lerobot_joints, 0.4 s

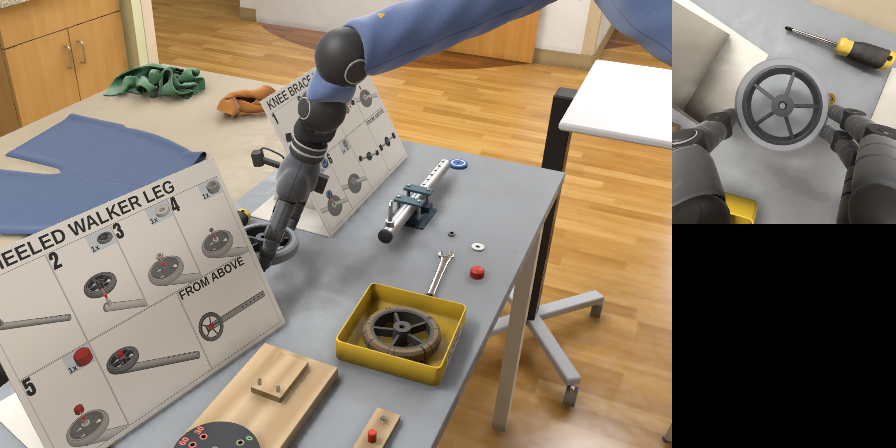R joints 109 25 -115 95 -56 4 -139, 891 -34 904, 27 18 -95, 50 -86 -2, 111, tips 0 -71 176, 15 66 178, -15 59 178. Torso joints 603. Base. Camera 116 740 1585, 55 -66 -51, -77 -64 1
{"j1.pos": 109.2, "j2.pos": 25.2, "j3.pos": -115.2, "j4.pos": 95.3, "j5.pos": -56.4, "j6.pos": 4.0, "j7.pos": -138.5, "grip.pos": 73, "thumb_x.pos": 0.0, "thumb_y.pos": -71.2, "thumb_z.pos": 176.5, "index_x.pos": 15.2, "index_y.pos": 65.8, "index_z.pos": 178.2, "middle_x.pos": -15.2, "middle_y.pos": 59.5, "middle_z.pos": 178.2, "t1.pos": 602.9, "forward.pos": 0.0, "left.pos": 0.0, "turn_left.pos": 0.0}

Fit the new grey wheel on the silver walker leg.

{"j1.pos": 113.8, "j2.pos": 30.4, "j3.pos": -113.7, "j4.pos": 99.7, "j5.pos": -60.0, "j6.pos": 6.7, "j7.pos": -138.5, "grip.pos": 63, "thumb_x.pos": 0.0, "thumb_y.pos": -53.9, "thumb_z.pos": 177.2, "index_x.pos": 15.2, "index_y.pos": 47.6, "index_z.pos": 178.2, "middle_x.pos": -15.2, "middle_y.pos": 52.1, "middle_z.pos": 178.2, "t1.pos": 602.9, "forward.pos": -0.1, "left.pos": -0.1, "turn_left.pos": 0.0}
